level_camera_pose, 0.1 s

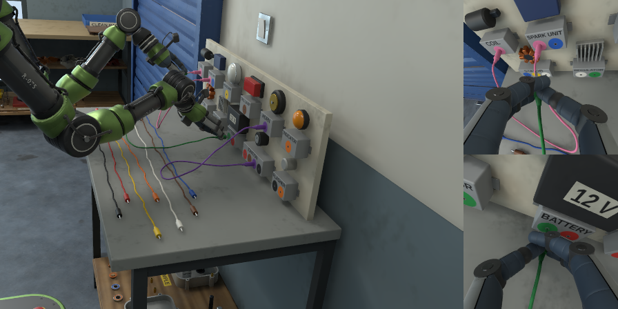R 8 528 1392, 74 64 23, 56 -38 -74, 0, tips 0 -3 141, 12 -5 142, -12 12 147. L -131 375 1531, 57 57 59, 44 40 -81, 0, tips 0 4 142, 12 2 144, -12 -13 147. Base. Camera 580, 4 39 92, 100 -9 0
R502632598574564523556462426000t500500500i500500500m500500500 L467594633557557559544540419000t500500500i500500500m500500500 B500500500

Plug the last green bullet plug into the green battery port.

R504632598574563523556462426000t500526481i500482487m500468482 Lt500491496i500508495m500516493
